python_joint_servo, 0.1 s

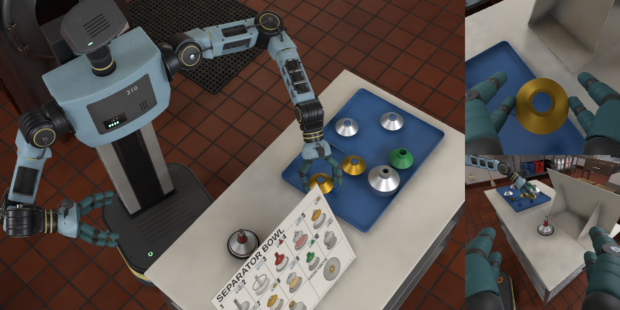R joints 10 37 22 127 -77 88 -123, 411 -196 303, 32 87 -37, 94 -34 3, 112, tips 19 -66 131, 19 66 131, -19 66 131, -19 -66 131. L joints 23 82 -37 101 87 -33 80, 551 391 92, 66 -26 -71, -37 -93 0, 86, tips 19 51 131, 19 -51 131, -19 -44 132, -19 43 132. Torso joints 634. Base. Camera 1246 -214 1627, -51 24 -83, 54 84 -9
right.servo_j([0.178, 0.653, 0.377, 2.223, -1.348, 1.542, -2.151])
right.gripper.move(0.112)
right.move_thumb(0.019, -0.066, 0.131)
right.move_index(0.019, 0.066, 0.131)
right.move_middle(-0.019, 0.066, 0.131)
right.move_ring(-0.019, -0.066, 0.131)
left.servo_j([0.396, 1.428, -0.648, 1.764, 1.512, -0.573, 1.395])
left.gripper.move(0.086)
left.move_thumb(0.019, 0.051, 0.131)
left.move_index(0.019, -0.051, 0.131)
left.move_middle(-0.019, -0.044, 0.132)
left.move_ring(-0.019, 0.043, 0.132)
torso.move(0.634)
base.move(0.000, 0.000, 0.000)

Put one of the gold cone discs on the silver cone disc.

left.servo_j([0.425, 1.421, -0.643, 1.954, 1.343, -0.640, 1.594])
left.move_thumb(0.019, 0.052, 0.131)
left.move_index(0.019, -0.051, 0.132)
left.move_middle(-0.019, -0.037, 0.132)
left.move_ring(-0.019, 0.036, 0.132)
